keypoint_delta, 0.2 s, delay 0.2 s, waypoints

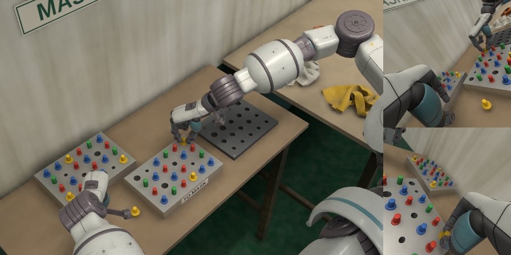R -11 1145 1050, -6 100 0, -98 -6 19, 1, tips 21 41 153, 24 70 155, 9 55 83. L -236 1087 752, -3 97 23, 13 23 -96, 11, tips 21 -36 153, 23 -80 155, 9 -54 93. Base. Camera 2031, 1 72 69, 100 -1 0

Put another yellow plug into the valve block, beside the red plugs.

R500500500504500499496500501t500499500i500502500m500500500 L500500501500499502500501494t500500500i500500500m500500500 B500500500
